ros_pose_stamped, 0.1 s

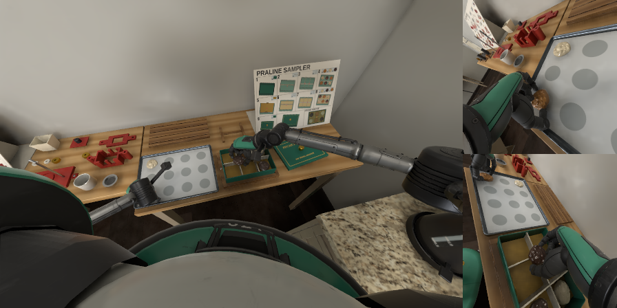R 413 27 66, -12 8 -99, 44 90 2, 30, tips 15 15 125, 15 77 125, 6 44 74, -10 40 66, -21 39 59. L 238 364 3, 0 0 -100, -33 -94 0, 29, tips 16 -16 108, 16 -77 109, 6 -43 74, -10 -40 65, -22 -39 59. Base. Head 8 56. Camera 73 10 610, 55 8 -83, 14 -99 0
right_pose: {position: {x: 0.4133, y: 0.0274, z: 0.0661}, orientation: {x: -0.226, y: -0.971, z: -0.026, w: 0.069}}
right_gripper: {position: 0.0304}
right_thumb: {thumb_x: 0.0147, thumb_y: 0.0150, thumb_z: 0.1246}
right_index: {index_x: 0.0149, index_y: 0.0772, index_z: 0.1253}
right_middle: {middle_x: 0.0060, middle_y: 0.0436, middle_z: 0.0741}
right_ring: {ring_x: -0.0099, ring_y: 0.0403, ring_z: 0.0660}
right_little: {little_x: -0.0211, little_y: 0.0393, little_z: 0.0593}
left_pose: {position: {x: 0.2381, y: 0.3642, z: 0.0031}, orientation: {x: -0.986, y: 0.167, z: 0.001, w: 0.000}}
left_gripper: {position: 0.0291}
left_thumb: {thumb_x: 0.0157, thumb_y: -0.0161, thumb_z: 0.1078}
left_index: {index_x: 0.0159, index_y: -0.0770, index_z: 0.1088}
left_middle: {middle_x: 0.0062, middle_y: -0.0433, middle_z: 0.0738}
left_ring: {ring_x: -0.0097, ring_y: -0.0397, ring_z: 0.0655}
left_little: {little_x: -0.0216, little_y: -0.0385, little_z: 0.0591}
base: {forward: 0.0000, left: 0.0000, turn_left: 0.000}
head: {pan: 0.139, tilt: 0.971}

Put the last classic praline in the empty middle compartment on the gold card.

right_pose: {position: {x: 0.4134, y: 0.0274, z: 0.0662}, orientation: {x: -0.226, y: -0.971, z: -0.026, w: 0.069}}
right_gripper: {position: 0.0253}
right_thumb: {thumb_x: 0.0147, thumb_y: 0.0190, thumb_z: 0.1246}
right_index: {index_x: 0.0149, index_y: 0.0722, index_z: 0.1252}
right_middle: {middle_x: 0.0060, middle_y: 0.0437, middle_z: 0.0736}
right_ring: {ring_x: -0.0100, ring_y: 0.0404, ring_z: 0.0655}
right_little: {little_x: -0.0215, little_y: 0.0394, little_z: 0.0587}
left_pose: {position: {x: 0.2380, y: 0.3652, z: 0.0008}, orientation: {x: -0.986, y: 0.167, z: 0.002, w: 0.000}}
left_gripper: {position: 0.0250}
left_thumb: {thumb_x: 0.0167, thumb_y: -0.0201, thumb_z: 0.1068}
left_index: {index_x: 0.0169, index_y: -0.0740, index_z: 0.1078}
left_middle: {middle_x: 0.0062, middle_y: -0.0434, middle_z: 0.0735}
left_ring: {ring_x: -0.0097, ring_y: -0.0395, ring_z: 0.0649}
left_little: {little_x: -0.0214, little_y: -0.0385, little_z: 0.0591}
base: {forward: 0.0000, left: 0.0001, turn_left: 0.000}
